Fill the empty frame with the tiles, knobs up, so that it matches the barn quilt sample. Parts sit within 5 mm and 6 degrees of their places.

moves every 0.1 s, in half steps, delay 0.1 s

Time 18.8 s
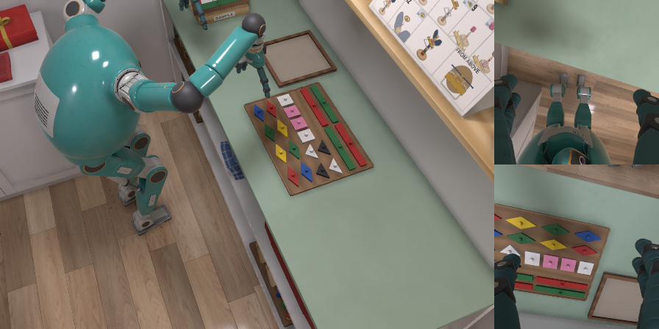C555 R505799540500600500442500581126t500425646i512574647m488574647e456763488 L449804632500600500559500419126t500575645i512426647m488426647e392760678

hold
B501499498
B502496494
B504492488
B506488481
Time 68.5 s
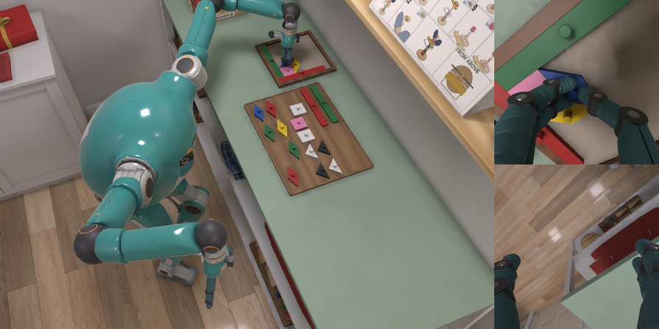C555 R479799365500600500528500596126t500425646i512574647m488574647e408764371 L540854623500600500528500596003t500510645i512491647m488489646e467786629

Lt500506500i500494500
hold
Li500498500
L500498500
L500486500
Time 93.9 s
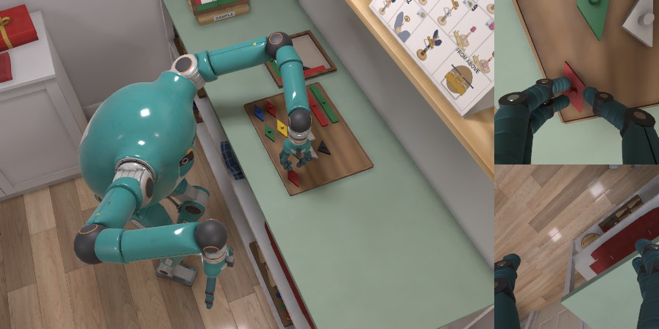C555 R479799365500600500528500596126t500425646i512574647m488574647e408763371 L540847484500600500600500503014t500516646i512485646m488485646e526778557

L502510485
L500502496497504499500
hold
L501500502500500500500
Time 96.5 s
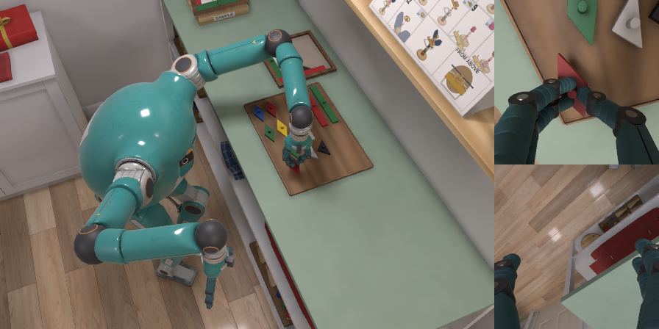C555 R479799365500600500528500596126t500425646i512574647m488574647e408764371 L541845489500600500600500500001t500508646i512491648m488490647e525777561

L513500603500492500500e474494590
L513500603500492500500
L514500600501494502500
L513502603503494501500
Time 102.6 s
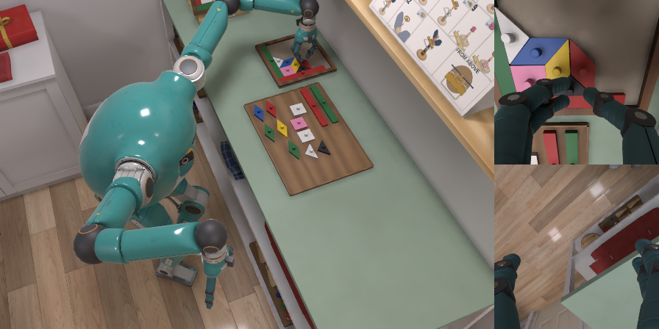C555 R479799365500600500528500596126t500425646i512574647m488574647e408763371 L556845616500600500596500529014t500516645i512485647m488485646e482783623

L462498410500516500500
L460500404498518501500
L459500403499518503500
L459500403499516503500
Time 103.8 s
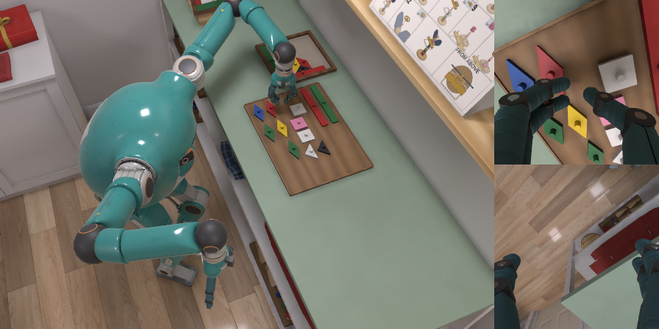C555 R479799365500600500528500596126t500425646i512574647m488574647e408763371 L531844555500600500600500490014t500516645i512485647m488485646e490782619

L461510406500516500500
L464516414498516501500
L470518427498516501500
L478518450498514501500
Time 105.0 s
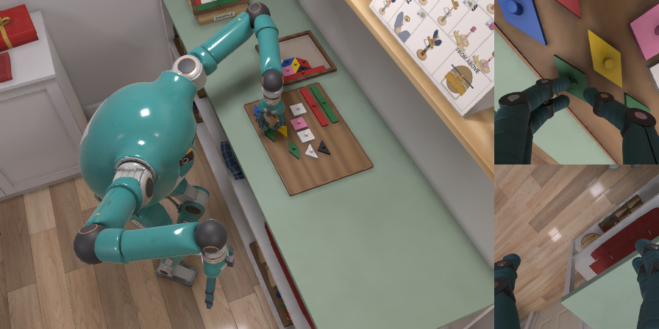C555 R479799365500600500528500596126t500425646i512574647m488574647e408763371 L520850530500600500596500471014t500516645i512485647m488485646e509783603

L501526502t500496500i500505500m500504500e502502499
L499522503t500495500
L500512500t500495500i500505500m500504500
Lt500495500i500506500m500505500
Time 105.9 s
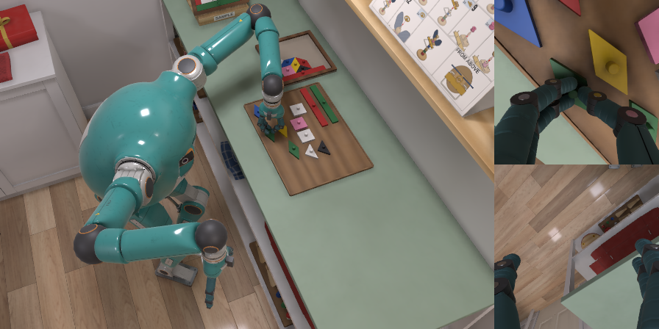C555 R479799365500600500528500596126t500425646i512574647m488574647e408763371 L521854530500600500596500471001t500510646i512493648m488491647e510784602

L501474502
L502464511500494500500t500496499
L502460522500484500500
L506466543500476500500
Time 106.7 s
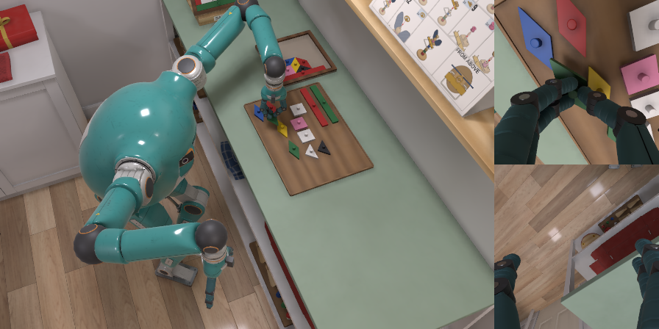C555 R479799365500600500528500596126t500425646i512574647m488574647e408763371 L523844544500600500600500493000t500509646i512493647m488490647e497781613

L518500607500470500500
L518500607503468501500
L518500607503468501500
L518500607502470499500e437504524
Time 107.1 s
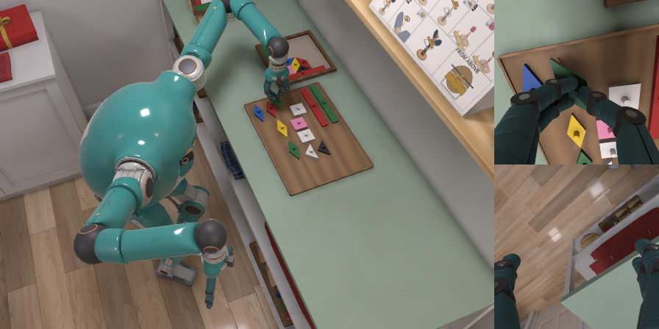C555 R479799365500600500528500596126t500425646i512574647m488574647e408763371 L527844567500600500599500516000t500509646i512493647m488490647e479781624

L518500607500470500500
L520500606500468500500
L518500607502468499500
L519500604502470499500
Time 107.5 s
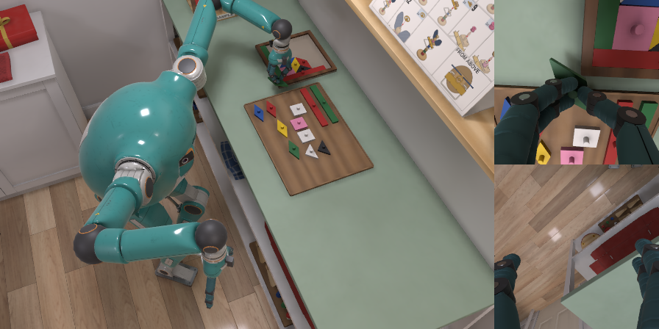C555 R479799365500600500528500596126t500425646i512574647m488574647e408763371 L530844590499600499592501538000t500509646i512493647m488490647e467782628

L519500604502470499500
L518500607500468500500e488504503
L517500605500468500500e497506502
L516504592502470499500e503502501
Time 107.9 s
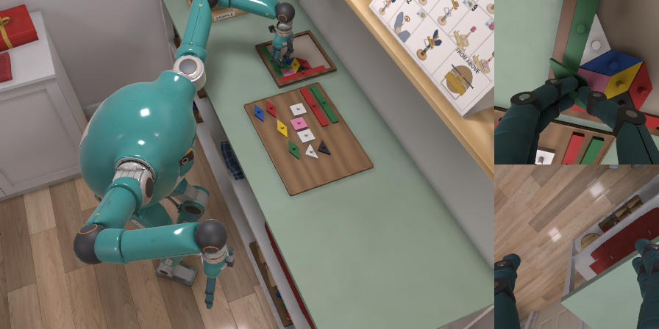C555 R479799365500600500528500596126t500425646i512574647m488574647e408763371 L534844613500600500581501559000t500509646i512493647m488490647e462781629

L513510577502470499500e506500498
L511514555502474499500
L507514533503480501500
L504508517
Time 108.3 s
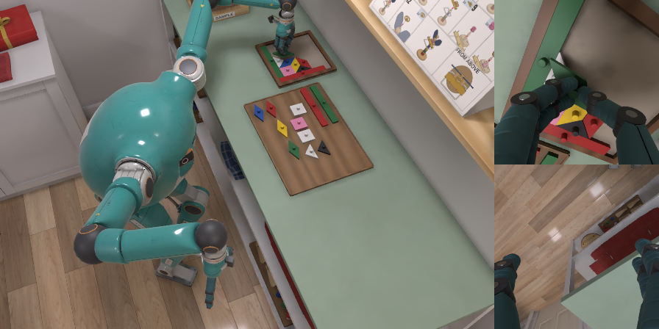C555 R479800365500600500528500596126t500425646i512574647m488574647e408764371 L537846630500600500566500575000t500509646i512493647m488490647e463782629

hold
L500500500500500500500
hold
L499502498
L500508500
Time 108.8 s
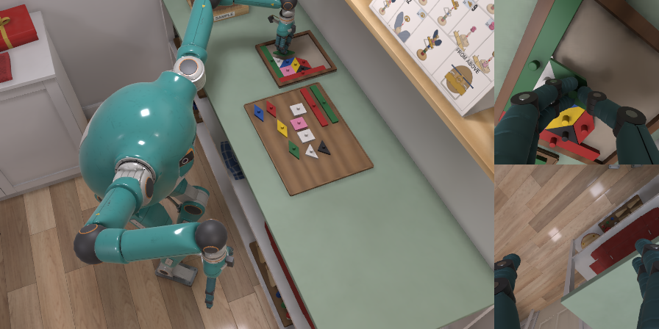C555 R479799365500600500528500596126t500425646i512574647m488574647e408764371 L537847632500600500563500578000t500509646i512493647m488490647e464782628

L500516500500502500500
L502522499
L502526499
L499522498
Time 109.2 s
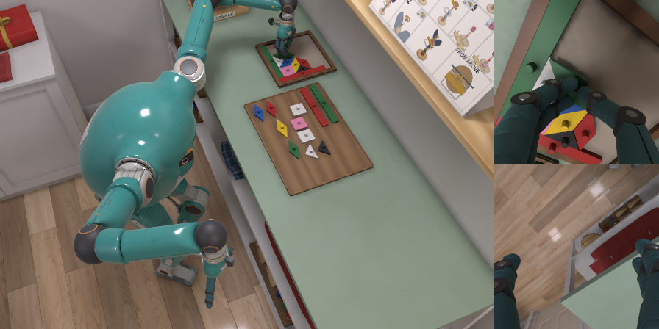C555 R479799365500600500528500596126t500425646i512574647m488574647e408764371 L537851632500600500563500577000t500509646i512493647m488490647e464782628

L501514497
L501508497
L501504497m500502499
Lt500499499i500500499m500500499
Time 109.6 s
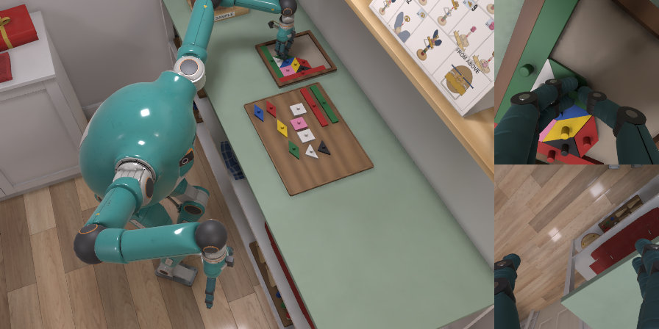C555 R479799365500600500528500596126t500425646i512574647m488574647e408764371 L537854632500600500563500577000t500509646i512493647m488491647e465782628

L500500500t500504499i500495499m500497499
Lt500506499i500492499m500495499
Lt500507500i500492500m500495500
Lt500504500
Li500498500
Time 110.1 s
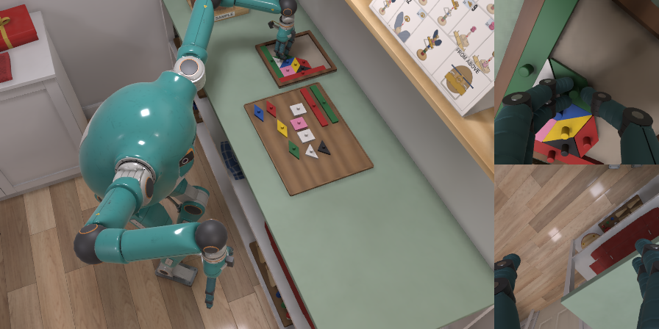C555 R479799365500600500528500596126t500425646i512574647m488574647e408764371 L537854631500600500564500577010t500514645i512487646m488487646e465782628

L500496500
L500486500
L499474498
L501462490500504500500
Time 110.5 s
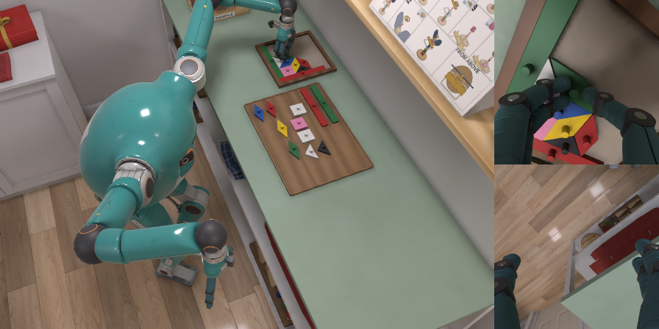C555 R479799365500600500528500596126t500425646i512574647m488574647e408764371 L537853632500600500563500577014t500516645i512485646m488485647e465781628

L503460479500506500500
L507468460500506500500
L509480440500508500500
L512492419500510500500e518506498
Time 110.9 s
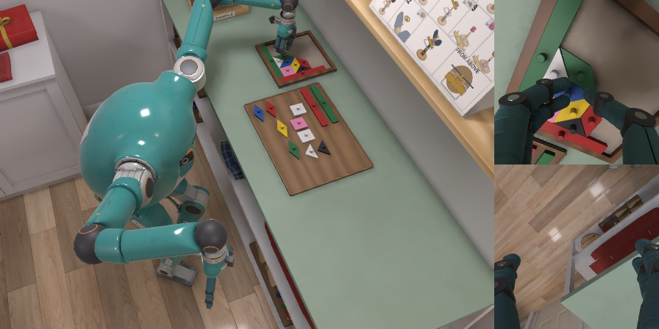C555 R479799365500600500528500596126t500425646i512574647m488574647e408764371 L538845627500600500566500575014t500516645i512485646m488485647e464781628

L515498408500510500500
L516500402500510500500
L513502402498508501500
L515500400498508501500
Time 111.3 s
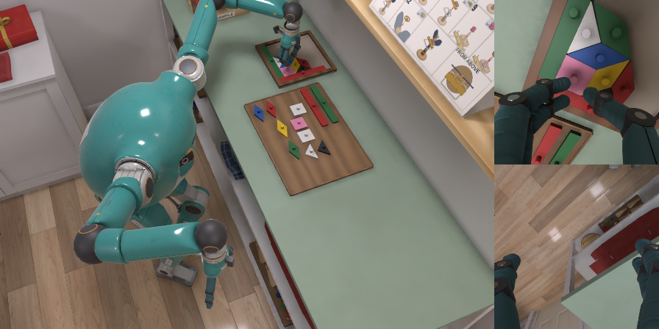C555 R479799365500600500528500596126t500425646i512574647m488574647e408763371 L541844608500600501571499570014t500516645i512485646m488485647e470782627

L516500402500510500500
L516502402500510500500
L516500402498510501500
L515500400498510501500
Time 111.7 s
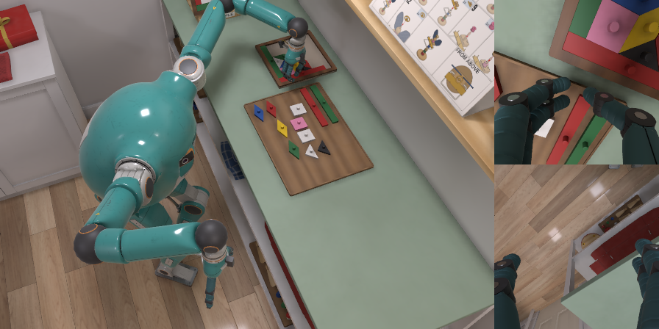C555 R479799365500600500528500596126t500425646i512574647m488574647e408763371 L545844587500600501576499565014t500516645i512485646m488485647e481782623

L515500400500508500500
L516500402500508500500e562498460
L516500402499510498500
L515500400499510498500
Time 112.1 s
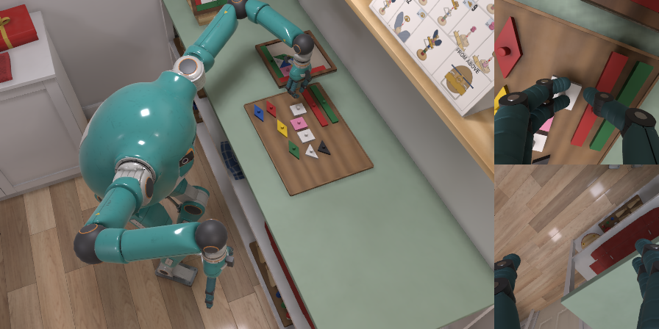C555 R479799365500600500528500596126t500425646i512574647m488574647e408763371 L548844566500600501580500560014t500516645i512485646m488485647e495783616

L513502402498510501500
L516504402498508501500
L515510405500508500500
L513516413500510500500e548502438
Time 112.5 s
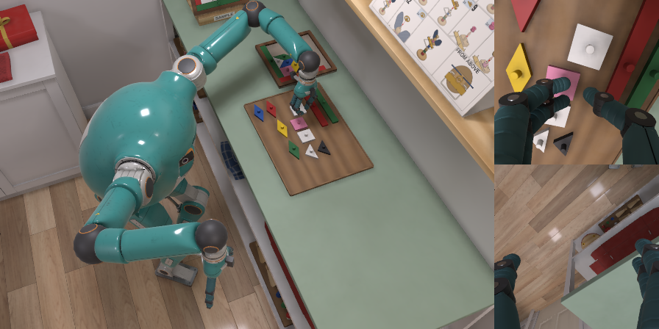C555 R479799365500600500528500596126t500425646i512574647m488574647e408763371 L552844544500600500584500554014t500516645i512485646m488485647e508784604

L512518426499510498500
L507516448499508498500
L504514469500506500500
L503510486
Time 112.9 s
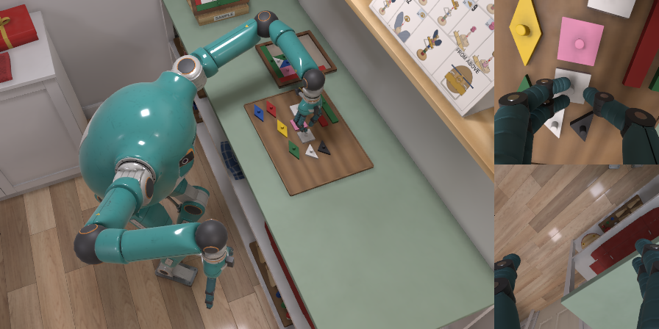C555 R479799365500600500528500596126t500425646i512574647m488574647e408764371 L554848528500600501588500548014t500516645i512485646m488485647e517785592

hold
hold
hold
hold
L500504500
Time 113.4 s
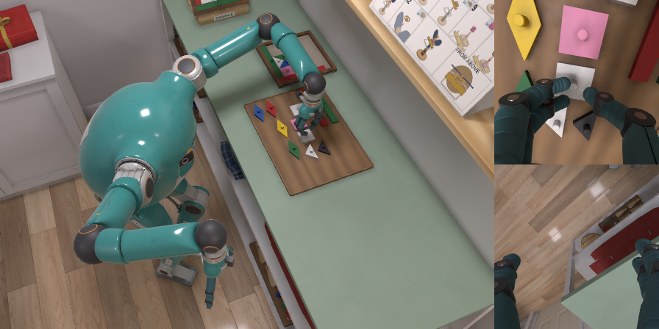C555 R479799365500600500528500596126t500425646i512574647m488574647e408764371 L555849527500600501588500547014t500516645i512485646m488485647e518785590

L499510498
L499520498
L500526500t500496500i500504500m500504500
L500520500t500495500m500505500
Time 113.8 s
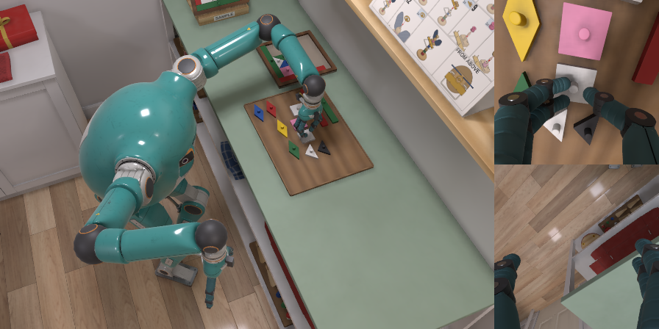C555 R479799365500600500528500596126t500425646i512574647m488574647e408764371 L554852526500600501588500547014t500516645i512485646m488485647e518786590

L500512500t500495500i500505500m500505500
L500506500t500495500i500505500m500505500
Lt500495500i500505500m500505500
Lt500497500i500502500m500503500
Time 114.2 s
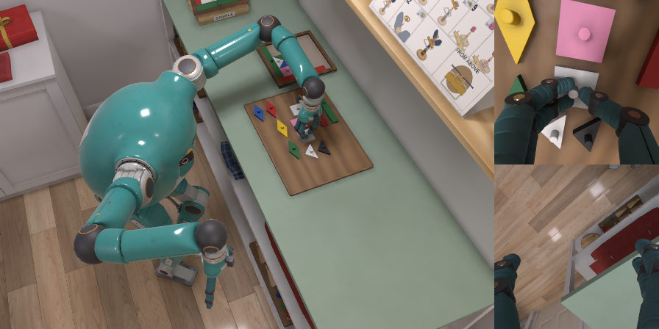C555 R479799365500600500528500596126t500425646i512574647m488574647e408764371 L554854526500600501588500547003t500510646i512490647m488490647e519787590

Lt500499499m500501499
L500500500i500500499
L500488500
L501474502
L502462511
L504458521
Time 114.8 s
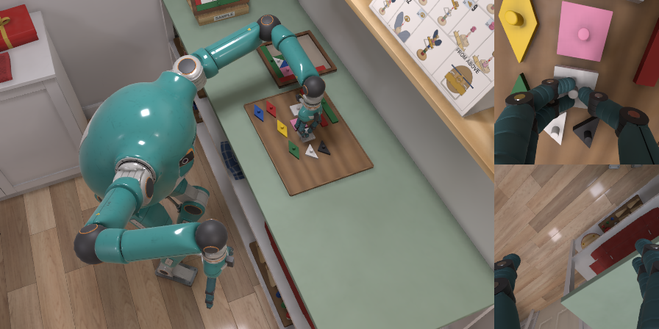C555 R479799365500600500528500596126t500425646i512574647m488574647e408764371 L554852526500600501588500547002t500510645i512490646m488491647e518787590

L508466542
L511478562
L514490581
L515496595
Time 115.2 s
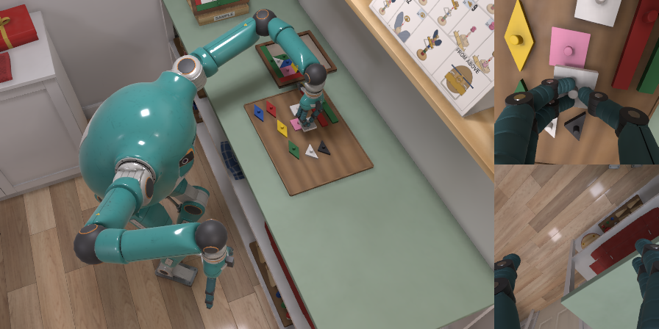C555 R479799365500600500528500596126t500425646i512574647m488574647e408764371 L556845535500600501588500547002t500510645i512490646m488491647e514784596

L517500601500500500500e457496551
L517500601e456496547
L517500601e459496540
L517500601
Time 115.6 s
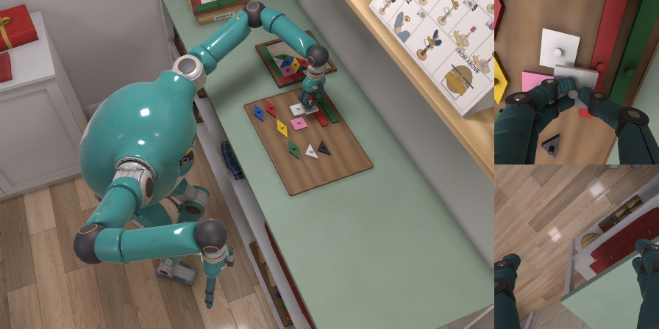C555 R479799365500600500528500596126t500425646i512574647m488574647e408763371 L559844556500600500588500547002t500510645i512490646m488491647e506784607

L520498601
L518500600
L517500601
L517500601
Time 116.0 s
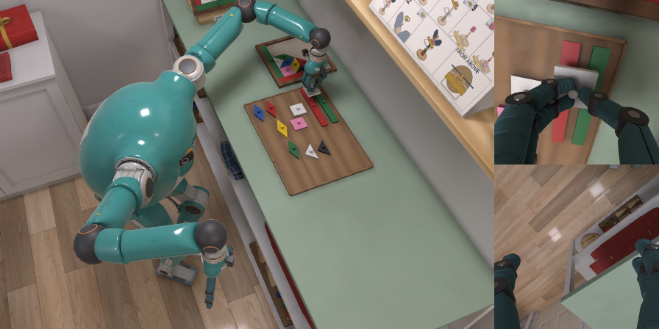C555 R479799365500600500528500596126t500425646i512574647m488574647e408763371 L563844578500600500588500547002t500510645i512490646m488491647e498784613

L517500601
L517500601
L518500600
L517502598
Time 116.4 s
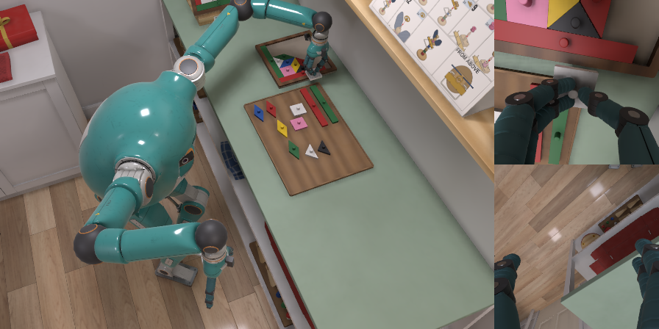C555 R479799365500600500528500596126t500425646i512574647m488574647e408763371 L566844600499600500588500547002t500510645i512490646m488491647e494785616

L515506587
L513510572
L509514551
L506514532
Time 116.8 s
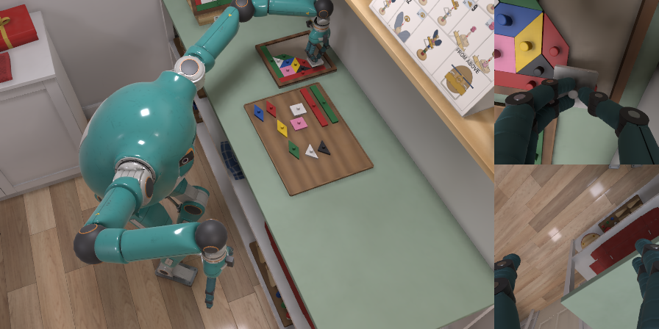C555 R479799365500600500528500596126t500425646i512574647m488574647e408763371 L569845619499600500588500547002t500510645i512490646m488491647e496786616

L502508515
hold
L500500500
hold
L500502500499498498500
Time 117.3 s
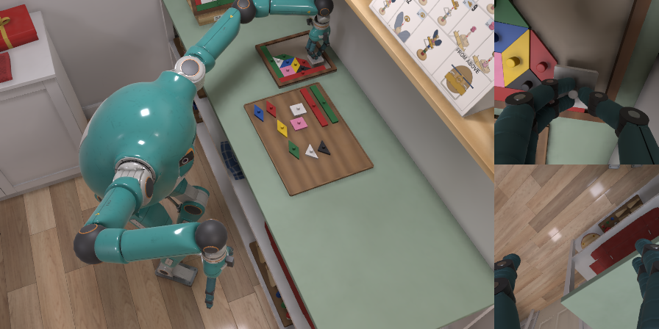C555 R479799365500600500528500596126t500425646i512574647m488574647e408763371 L570847623500600501588500547002t500510645i512490646m488491647e496787616

L502510499
L502518499500500500500
L501524497e505498497
L499526498
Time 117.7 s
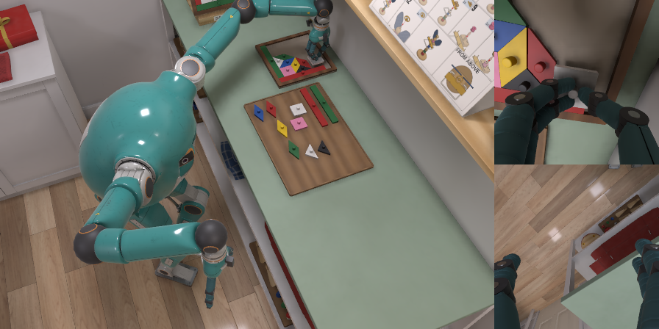C555 R479799365500600500528500596126t500425646i512574647m488574647e408763371 L570849623500600500588500548002t500510645i512490646m488491647e496788616

L501520497
L500516500
L499508498
Lt500498500i500501500m500502500
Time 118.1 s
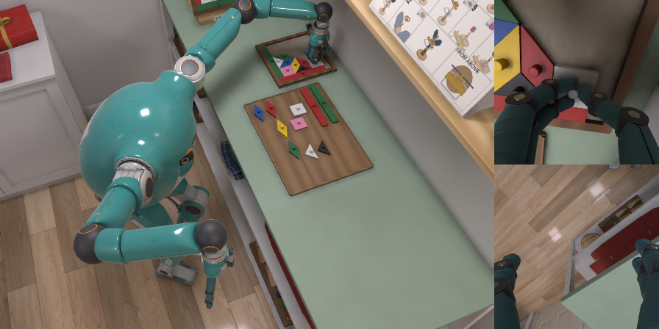C555 R479799365500600500528500596126t500425646i512574647m488574647e408763371 L570854623500600500588500547002t500510645i512490646m488491647e497788616

L499500498t500500499i500499500m500500499
Lt500503500i500497500m500497500
Lt500506500i500495500m500494500
Li500495500
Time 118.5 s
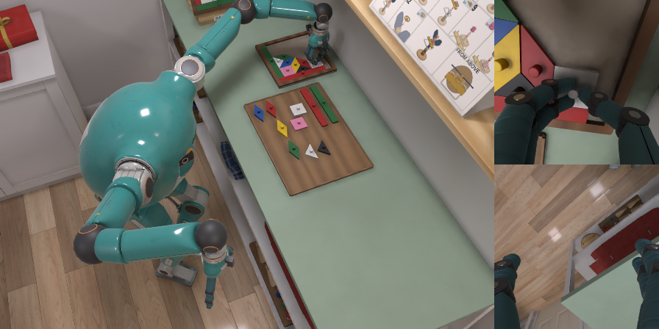C555 R479799365500600500528500596126t500425646i512574647m488574647e408763371 L570854622500600501588500547004t500511645i512490646m488490646e497788616

Lt500504500
hold
L500498500
L500486500
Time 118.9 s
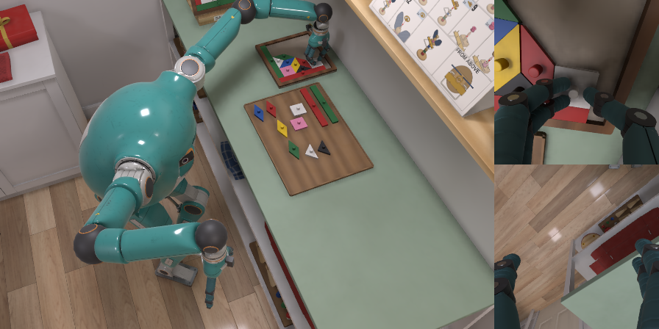C555 R479799365500600500528500596126t500425646i512574647m488574647e408763371 L570854622500600500588500547014t500516645i512485646m488485647e497788616

L499472498
L496462490
L493458478
L486468459500502500500
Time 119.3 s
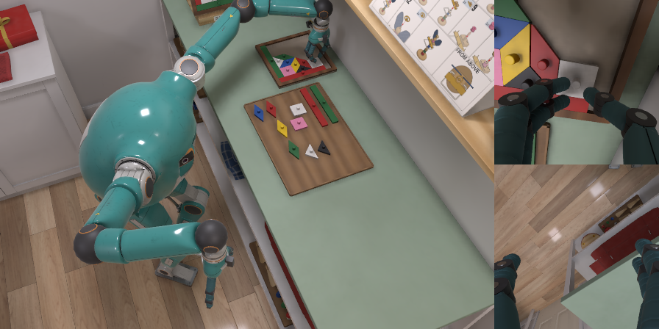C555 R479799365500600500528500596126t500425646i512574647m488574647e408763371 L570848621500600500588500548014t500516645i512485646m488485647e496787616

L478480440
L473492420
L469496406498502501500
L465500401
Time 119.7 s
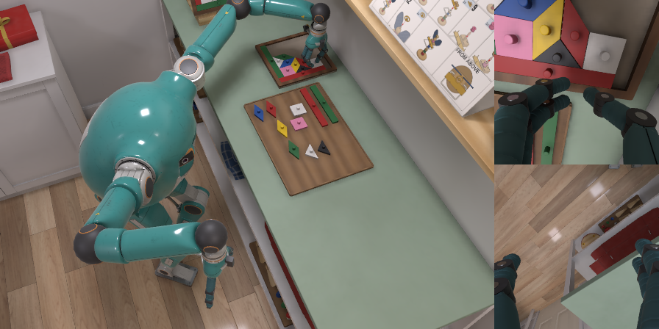C555 R479799365500600500528500596126t500425646i512574647m488574647e408763371 L565844607500600501589500547014t500516645i512485646m488485647e492784618

L465500401500502500500
L465500401
L466500398498502501500
L466506398
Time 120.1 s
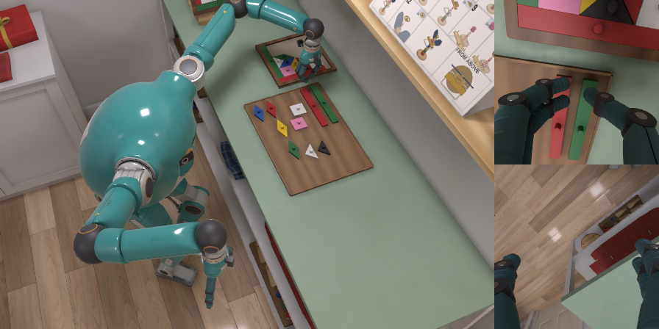C555 R479799365500600500528500596126t500425646i512574647m488574647e408763371 L557844585501600501589499545014t500516645i512485646m488485647e491784618

L466510403498502501500
L470514412e524498482
L475518428500502500500e525494479
L481518448e521502484
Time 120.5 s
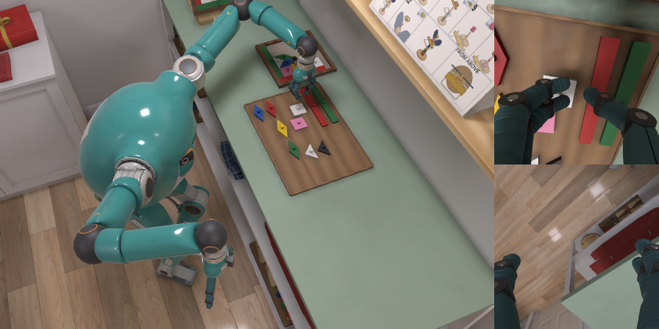C555 R479799365500600500528500596126t500425646i512574647m488574647e408763371 L551846565500600500590499544014t500516645i512485646m488485647e496784615

L490516469498502501500e513506491
L494510487e507504496
Le500500500
hold
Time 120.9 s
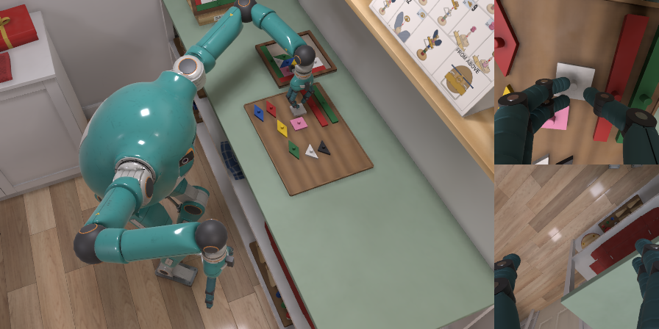C555 R479799365500600500528500596126t500425646i512574647m488574647e408763371 L549849559500600500590500543014t500516645i512485646m488485647e499784613

hold
L502504499
L502512496
L502520496
L502526499t500496500i500504500m500504500
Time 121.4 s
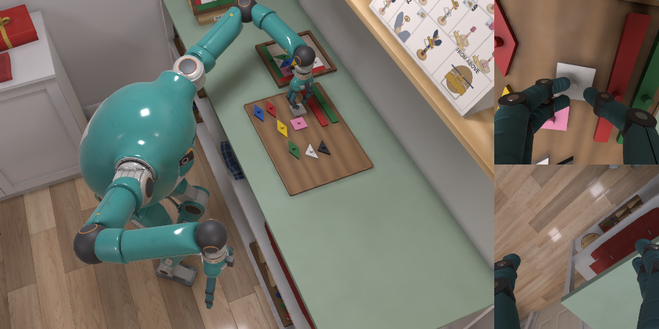C555 R479799365500600500528500596126t500425646i512574647m488574647e408763371 L549850559500600500590500543014t500516645i512485646m488485647e499784613

L500522500m500505500
L500514500t500496500i500505500m500505500
Lt500496500i500505500m500505500
Lt500496500i500505500m500505500
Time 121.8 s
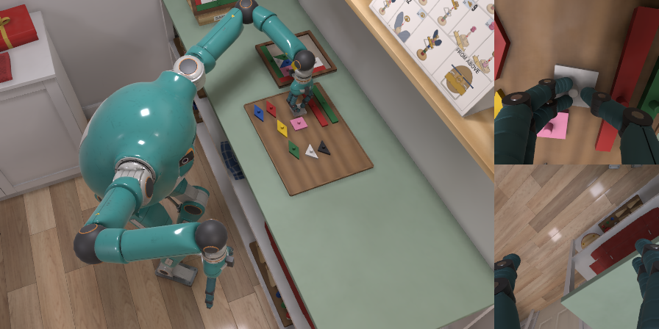C555 R479799365500600500528500596126t500425646i512574647m488574647e408763371 L549854559500600500590500543007t500513645i512488646m488489647e500785613

Lt500496500i500505500m500505500
Lt500499499i500501499m500501499
L498498501
L498488501
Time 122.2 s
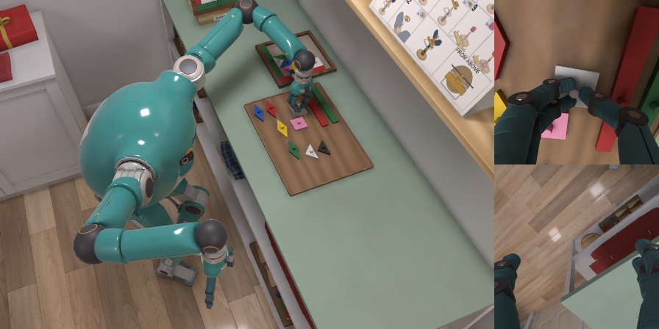C555 R479799365500600500528500596126t500425646i512574647m488574647e408763371 L549854559500600500590500543001t500511646i512491647m488493647e500785613

L501474502
L499462510
L496458519
L490468540
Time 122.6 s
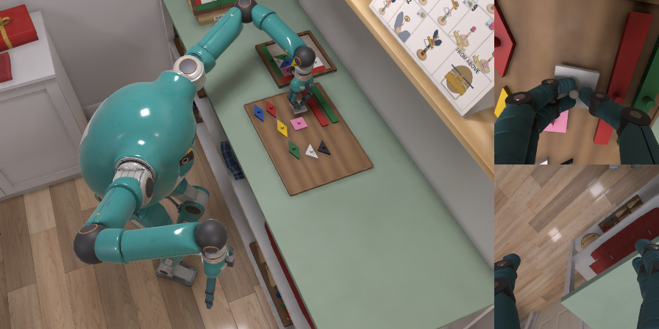C555 R479799365500600500528500596126t500425646i512574647m488574647e408763371 L549850559500600500590500543002t500511645i512490646m488492646e498784613

L485480559501498502500
L481490578
L480496591500498500500
L479500597
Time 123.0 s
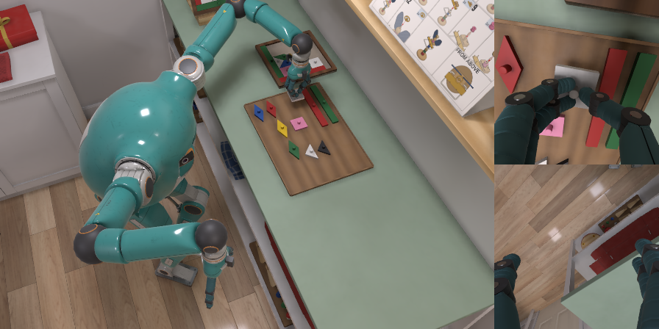C555 R479799365500600500528500596126t500425646i512574647m488574647e408763371 L546844571500600500590500544002t500511645i512490646m488492646e490783619

L479500597
L479500597502498499500
L479500597e442502520
L478500595
